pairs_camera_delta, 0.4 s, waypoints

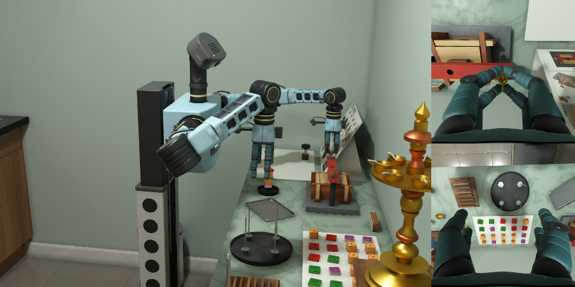R 138 69 1440, 0 96 29, 19 -28 94, 112, tips 19 -66 131, 19 66 131, -19 66 131, -19 -66 131. L 471 25 2000, 0 96 28, 18 -28 94, 0, tips 19 6 130, 19 -7 131, -19 -7 130, -19 6 131. Base. Camera 776, 0 -96 -29

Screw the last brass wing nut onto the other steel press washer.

R: position x=+0 y=+0 z=+0 ring ring_x=+0 ring_y=+0 ring_z=+0 | L: position x=-1 y=+7 z=+3 rotation rx=+0.1 ry=+0.0 rz=+0.2 grip=+1 thumb thumb_x=+0 thumb_y=-23 thumb_z=-16 index index_x=+0 index_y=+37 index_z=-30 middle middle_x=+0 middle_y=+37 middle_z=-30 ring ring_x=+0 ring_y=-37 ring_z=-30 | base forward=+0 left=+0 turn_left=+0.0
